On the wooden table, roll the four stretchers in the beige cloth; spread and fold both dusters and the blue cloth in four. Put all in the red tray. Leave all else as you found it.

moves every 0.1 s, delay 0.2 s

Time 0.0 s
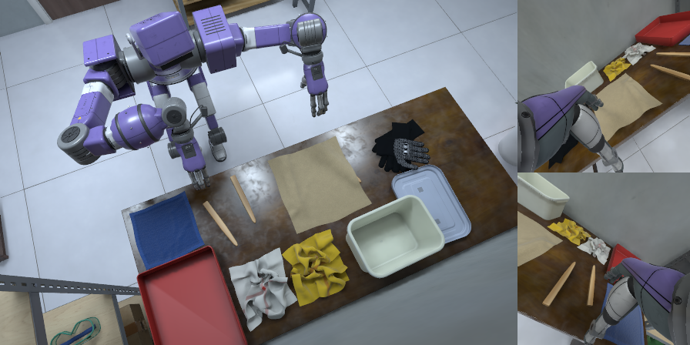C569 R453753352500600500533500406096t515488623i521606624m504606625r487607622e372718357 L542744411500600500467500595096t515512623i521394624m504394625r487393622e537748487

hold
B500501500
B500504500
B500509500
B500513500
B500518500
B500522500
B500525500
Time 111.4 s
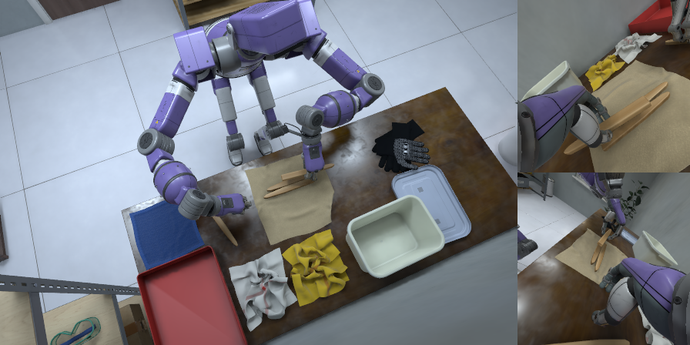C569 R475782325502600501595498530046t515516624i524577625m506577625r490540566e414755373 L540783360500600498474502597017t515468624i524436625m506436625r490457556e594757426

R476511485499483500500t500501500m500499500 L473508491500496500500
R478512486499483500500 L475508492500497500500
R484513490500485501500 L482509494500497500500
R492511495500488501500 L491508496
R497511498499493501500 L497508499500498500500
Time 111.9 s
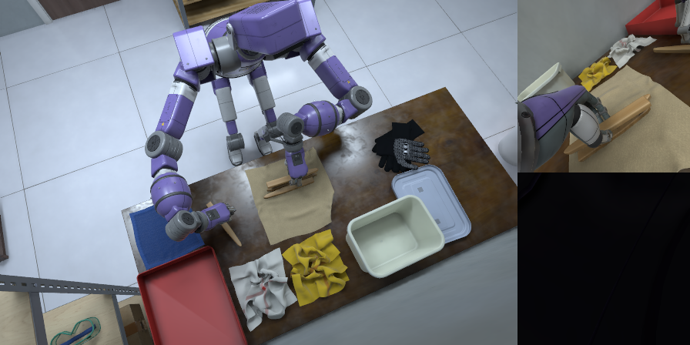C569 R464787318502600501583497556044t515517624i524576625m506576625r490540566e424751368 L527787356501600499468502595017t515468624i524436625m506436625r490457556e583759416

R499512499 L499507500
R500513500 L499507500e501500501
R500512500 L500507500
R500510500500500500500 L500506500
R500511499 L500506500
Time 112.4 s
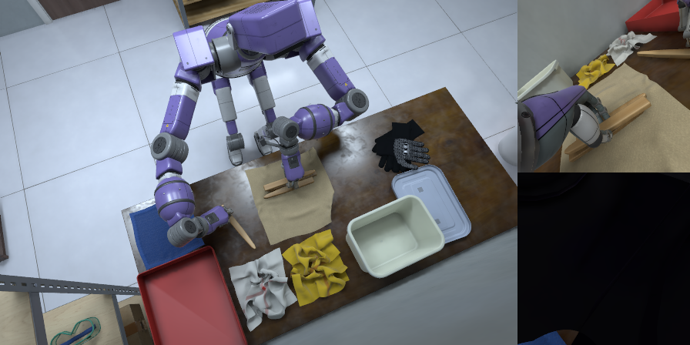C569 R463793318502600501579498562044t515517624i524576625m506576625r490540566e426752368 L527791356501600498467502594017t515468624i524436625m506436625r490457556e583761416

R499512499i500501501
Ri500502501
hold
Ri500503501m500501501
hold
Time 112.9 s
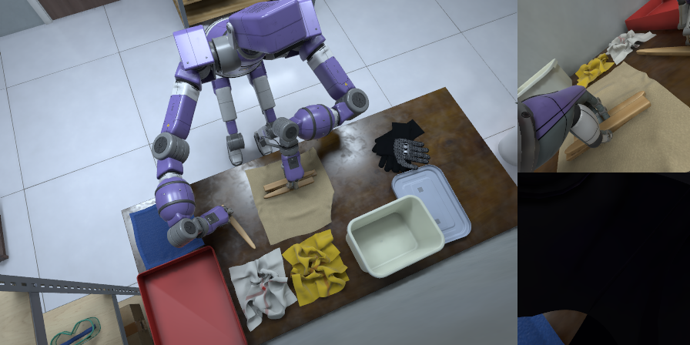C569 R463793318503600502579496562043t515517624i523575625m506576625r490540566e427752368 L527792356501600498467502594017t515468624i524436625m506436625r490457556e583761416

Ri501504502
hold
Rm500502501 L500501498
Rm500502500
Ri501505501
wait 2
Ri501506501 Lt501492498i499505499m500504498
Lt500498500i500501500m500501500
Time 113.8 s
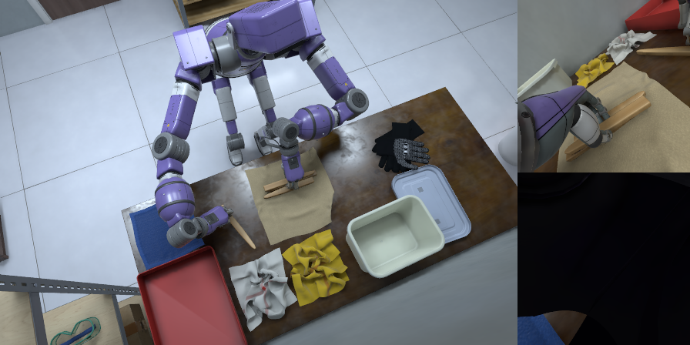C569 R463793318504600502579496561044t515517624i524575625m506577625r490540566e427752368 L527792356501600498467502594017t515468624i524436625m506436625r490457556e583761416

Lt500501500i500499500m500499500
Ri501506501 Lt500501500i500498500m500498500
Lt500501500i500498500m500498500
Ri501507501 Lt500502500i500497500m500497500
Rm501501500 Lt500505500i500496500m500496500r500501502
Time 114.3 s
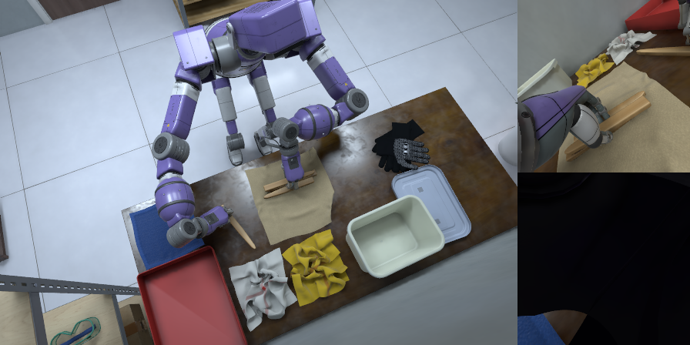C569 R463793318504600502579496562044t515517624i524575625m506577625r490540566e427752368 L527792356501600498467502594022t515470624i524434625m506434625r490457556e583761416

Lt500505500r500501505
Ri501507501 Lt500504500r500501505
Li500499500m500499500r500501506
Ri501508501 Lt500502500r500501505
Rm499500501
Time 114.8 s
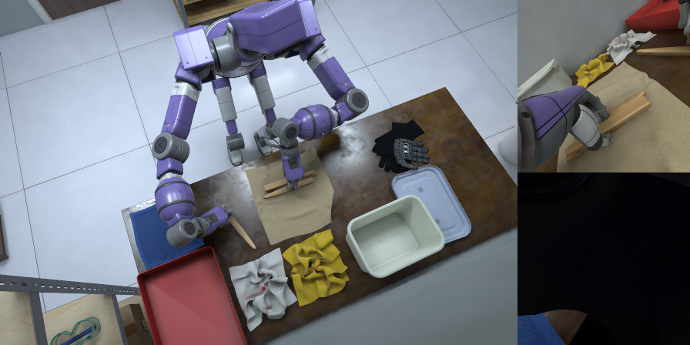C569 R463793318504600502579496562044t515517624i524576625m507577625r490540566e427752368 L527792356501600498467502594031t515476624i524430625m506430625r490459562e583761416

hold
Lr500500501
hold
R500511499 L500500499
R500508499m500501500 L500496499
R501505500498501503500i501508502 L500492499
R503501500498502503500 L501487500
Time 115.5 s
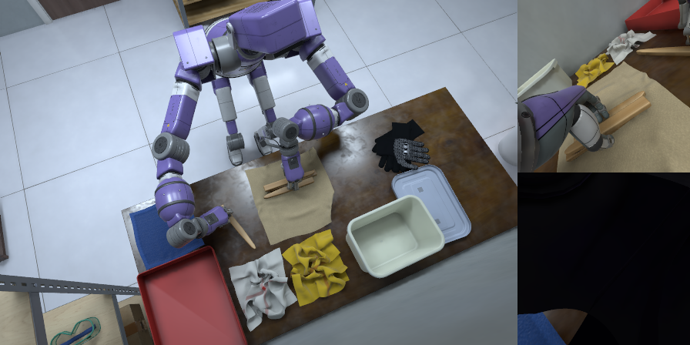C569 R463793318503600502579496562044t515517624i524576625m506576626r490540566e427752368 L527791356501600498467502594033t515477624i524430625m506430625r490459566e583761416

R505498500498503503500i501508501 L502485501t500501500i500498500m500498500
R506498499 L504486503500502500500
R507498499499502501500t500499500 L507488505500503500500t500503500i500497500m500497500
R510498498i499495499 L511489508500504500500
R512499498500502501500t500501500i499505499 L516490512500504500500t500504500i500497500m500497500
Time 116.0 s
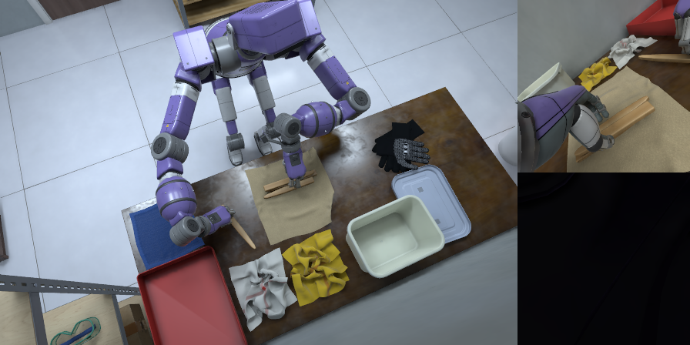C569 R466792318500600500581500559048t515517624i525584626m506577626r490540566e426752368 L529784357501600498470502595037t515479624i524427625m506427625r490459566e584758416

R516500497t501507499i499502499m500497499r500500499 L522491517500505500500i500497500m500497500
R518500496500501500500t500499500i500496500m500501500r500501500 L527493520500505500500t500503500i500497500m500497500e528494527
R520500495t500497500 L533494523500505500500t500503500i500497500m500497500e531493534
R521500496499501500500r500500501 L535495525500505500500t501503500i500497500m500497500e530494539
R518500497499501500500m500501500 L528497521501504500500t501503500e523496534
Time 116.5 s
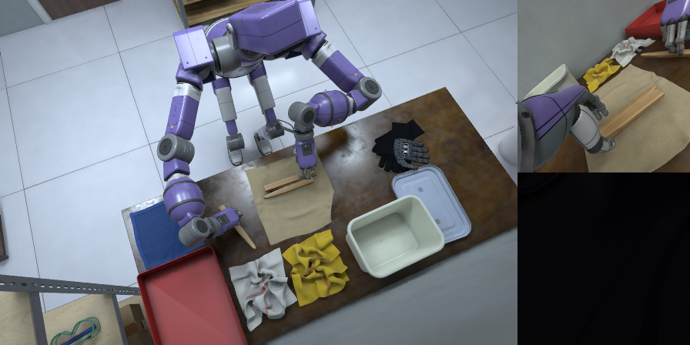C569 R474792316499600501582500557046t515518624i524580626m506577626r490541566e433751366 L540780366501600498477502597045t514483624i524423625m506423625r490459566e597755428

R512500497 L520499515e516496525
R505501498 L510500507
hold
R500500500 L500499500500500500500
hold
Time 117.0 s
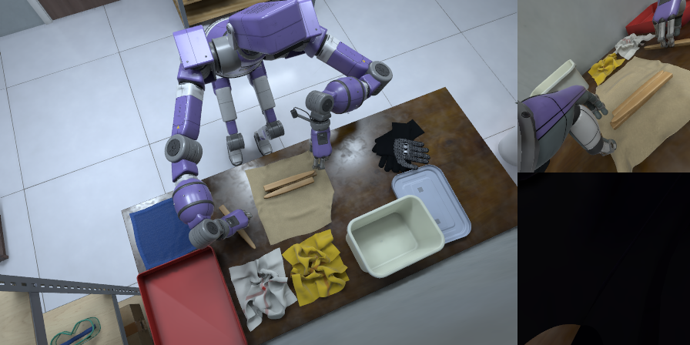C569 R479792315499600500583501556047t515516624i524578626m506578626r490540567e438750366 L549779373501600498481502598050t515486624i524421625m506421625r490459566e604754439

hold
R500502500
R500503500501499499500i500499500m500499500
R500505499
R500505499500498499500
R500506499500498499500t500501500m500499500
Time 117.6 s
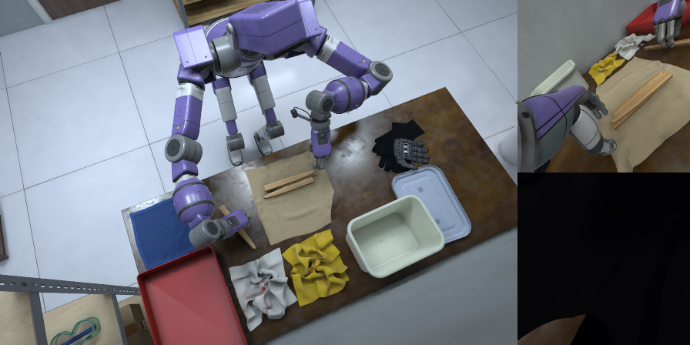C569 R479793315500600501582499557047t515516624i524578626m506578626r490540567e439750365 L549779373501600498481502598050t515486624i524421625m506421625r490459566e604754439

R500506500501498499500i500499500
R500505500501498500500
R500504499
R500502499500499500500
hold
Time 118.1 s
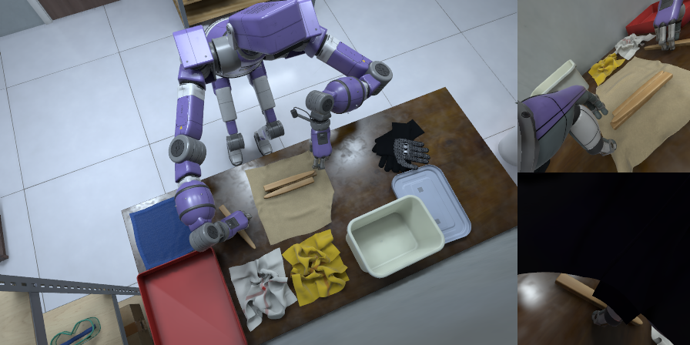C569 R479795314501600502580498560045t515517624i524577626m506577626r490540567e442749365 L549779373501600498481502598050t515486624i524421625m506421625r490459566e604754439

hold
Rt500501500i500497500m500498500
Rt500505500i500493500m500495500
Ri500493500m500495500
Rt500504500i500493500m500495500
Rt500504500i500493500m500495500
